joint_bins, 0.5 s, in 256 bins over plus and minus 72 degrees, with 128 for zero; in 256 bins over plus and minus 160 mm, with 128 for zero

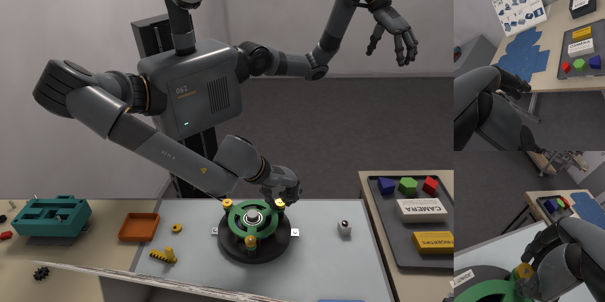R joints 117 58 -130 109 -19 22 113, 488 -2 79, 2 0 -100, 19 98 1, 21, tips 17 28 124, 25 67 125, 6 64 125, -13 40 67. L joints -1 64 56 123 80 -113 11, 370 504 281, 0 0 -100, -100 0 0, 96, tips 17 13 122, 29 -106 123, 6 -107 125, -18 -107 121. Torso joints 588. Base. Camera 941 -355 663, -73 36 -58, 52 85 -12

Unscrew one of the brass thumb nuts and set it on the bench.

109 104 149 84 124 204 54 7 130 145 121 128 117 125 128 120 124 128 128 123 128 128 128 128 128 128 128 255 128 128 128 128 128 128 128 128 128 128 128 128 128 128 128 128
